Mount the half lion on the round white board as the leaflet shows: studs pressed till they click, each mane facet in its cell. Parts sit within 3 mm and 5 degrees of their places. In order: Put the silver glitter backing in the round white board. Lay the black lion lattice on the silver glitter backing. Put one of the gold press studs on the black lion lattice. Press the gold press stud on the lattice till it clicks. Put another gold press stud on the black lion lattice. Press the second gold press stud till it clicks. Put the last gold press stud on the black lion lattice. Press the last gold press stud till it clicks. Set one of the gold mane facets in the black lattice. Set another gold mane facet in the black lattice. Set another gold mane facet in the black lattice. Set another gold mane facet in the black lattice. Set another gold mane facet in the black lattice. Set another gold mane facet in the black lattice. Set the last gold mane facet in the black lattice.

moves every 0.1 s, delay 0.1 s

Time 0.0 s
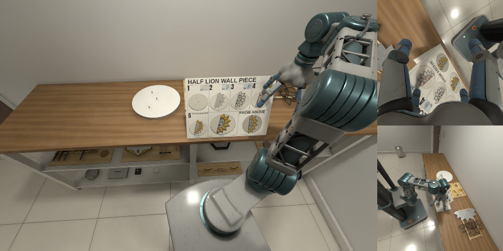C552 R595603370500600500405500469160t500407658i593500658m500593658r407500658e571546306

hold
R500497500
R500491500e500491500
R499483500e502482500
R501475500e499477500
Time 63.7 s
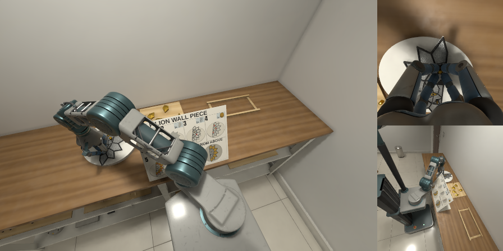C552 R386670346500600500409500542013t500484657i517500657m500516657r483500657e448575322

Rt500505500i495500500m500495500r505500500
Rt500505500i495500500m500499500r505500500
Rt500500499i495500500r501500500
Rt500503498i496500498m500495498r504500498
Rt500507496i492500495m500489495r508500495
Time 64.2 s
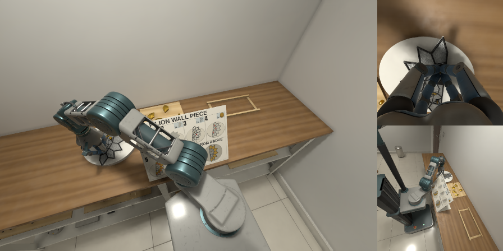C552 R386670346500600500409499542006t500488658i512500658m500514658r487500658e448575322

R500502501t500507497m500490495
R500505501
R501508500m500492496
R501510500
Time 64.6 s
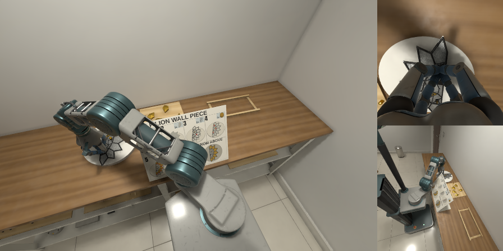C552 R386670346499600500409499542003t500489657i511500657m500511657r488500657e448575322

R501512500
R501513500
hold
hold
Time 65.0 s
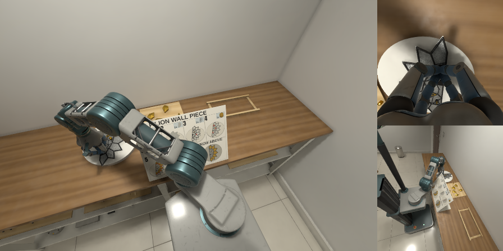C552 R386671346498600501409498542002t500490657i511500657m500511657r488500656e447575323

R501511501
R501508501
R501506501t500502499i496500498m500496498r503500499
Rt500500499i499500500m500499500r500500499
Rt500498500i502500500m500502500r498500500
Rt500496500i504500500m500504500r496500500
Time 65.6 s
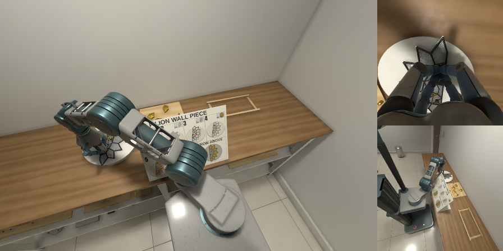C552 R386670346499600500409499542004t500489657i512500657m500512657r488500656e448575323

R501506500t500492501i508500500m500508500r492500501
Rt500491501i509500500m500509500r491500501
Rt500492501i508500500m500508501r491500501
Rt500497500i503500500m500504500r498500500
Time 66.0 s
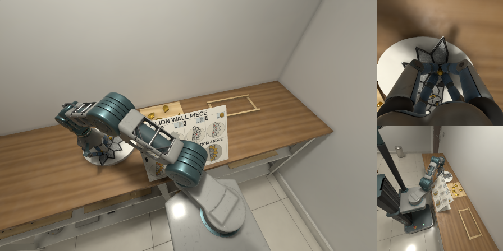C552 R387672346500600500409500542019t500481657i519500657m500519657r480500657e448576322

Rt500504500i496500500m500496500r504500500
Rt500505500i496500500m500495500r505500500
Rt500505500i496500500r504500500
Rt500501499m500499499r502500499
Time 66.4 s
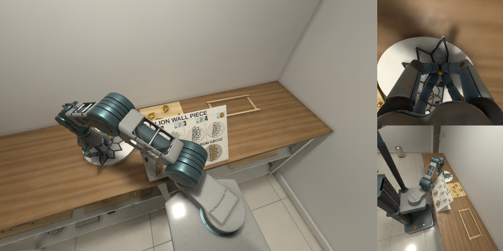C552 R387672346500600500409500542016t500483658i518500657m500518657r481500657e448576322

Rt500504498i493500497m500494497r507500497
Rt500508496i488500494m500488494r512500494
Rt500510496i486500493m500485493r514500493
Rt500508496
hold
R500499500
R500497500
R500494500
R500491500
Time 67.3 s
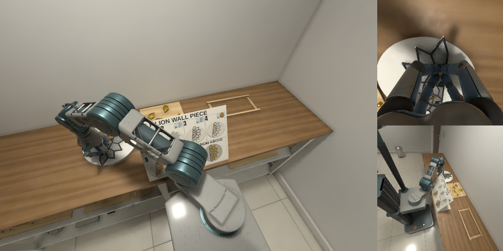C552 R387672346500600500409500542010t500487656i514500656m500515656r486500656e448576322

R500486500t500505497i490500495m500489494r509500495
R500484500t500502499i495500497m500495497r504500498
R500480500t500503499i494500497m500494497r506500498
R501480500t500496502i503500502m500502501r496500502
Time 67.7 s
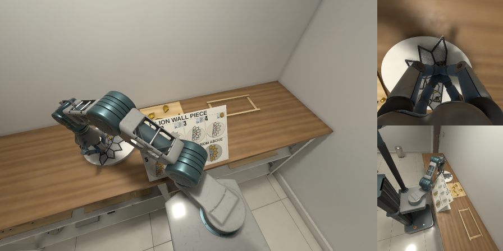C552 R386668346499600500409499542003t500489654i511500654m500511655r489500654e449574322

R500485500t500501500i497500499m500496499r502500499
R500490500t500505498i491500496m500490496r508500496
R500494500t500506497i490500495m500490495
Rt500496502i504500502m500504502r496500503
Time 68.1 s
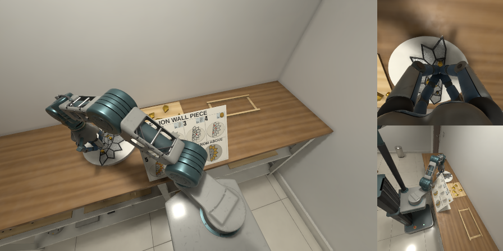C552 R387660346500600500409499542004t500488655i511500655m500511655r489500655e451571321

hold
hold
Rm500502501 B498500503
B490500512
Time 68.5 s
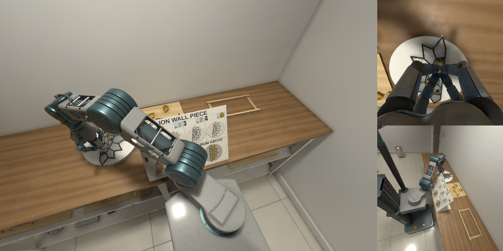C552 R386660346500600500409500542010t500485657i514500657m500514657r486500657e451571321

B478500525
B467499538
R500498497 B458498549
R500499498 B450497558
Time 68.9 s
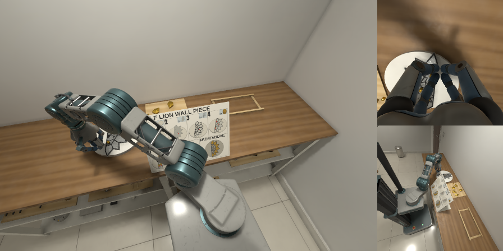C552 R387660346500600500409500542011t500485657i515500657m500515657r485500658e451571321

R500499498 B443497564
B439496570
B437496573
R500500499 B437496573
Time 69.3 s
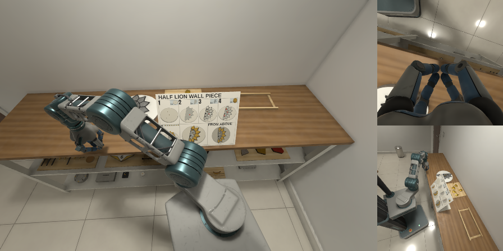C552 R386659346500600500409500543011t500485657i515500657m500515657r485500658e451571321

B438496570
B443496567
B449497559
R501500502 B457498548
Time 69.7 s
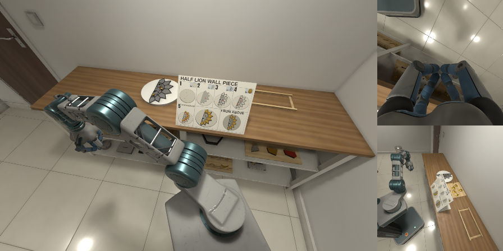C552 R386659346500600500409500542011t500485657i515500657m500515657r485500658e451571321

B466499537
R501500503 B477499526
B488499514
R501501503 B500500508
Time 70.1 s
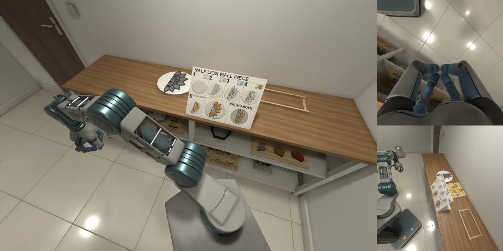C552 R386659346500600501409499542011t500484657i515500657m500515657r485500658e450571320

B513500516
R499501501 B526500532
B537501549
R498500499 B546502562
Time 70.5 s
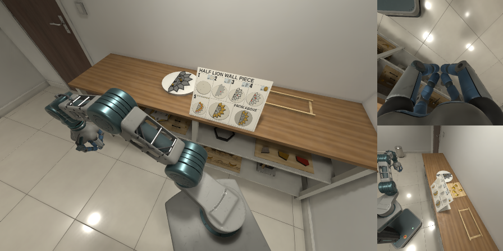C552 R386659346499600500410499543011t500484657i515500657m500515657r485500658e450571321

B554503570
R500500499 B558504573
R500501500 B559504574
B558504571
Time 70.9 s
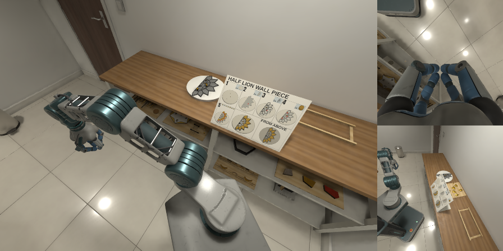C552 R386659346499600500409499542011t500484657i515500657m500515657r485500658e448571322

B554504566
B546503557
B537502544
R501499500 B526502530
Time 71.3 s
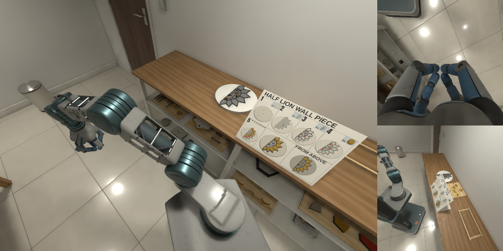C552 R386660345500600500409500542011t500484657i515500657m500515657r485500658e451571320

B514501516
R502499501 B504501500
B502501489
B504501480
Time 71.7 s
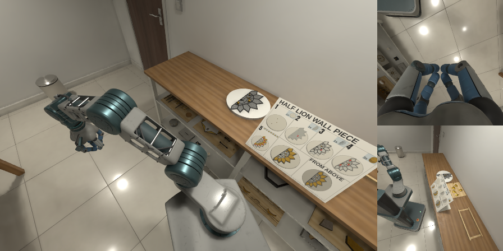C552 R387660346500600500409500542011t500484657i515500657m500515657r485500658e451571321

B507501472
R500500501 B509501463
B511501455
R501500502 B513500447
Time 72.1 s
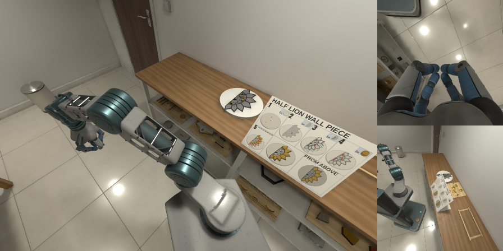C552 R387659346500600500409499542011t500484657i515500657m500515657r485500658e451571321

B515500441
B516500434
B518500428
B519499423
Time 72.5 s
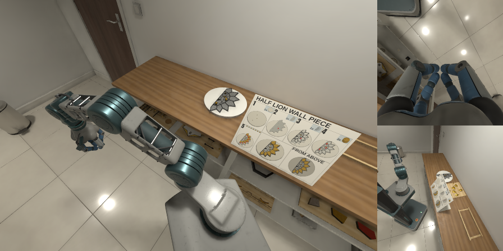C552 R387660347500600500409500542011t500484657i515500657m500515657r485500658e451571321

B520499419
R501500501 B521499416
B521499414
B521499413
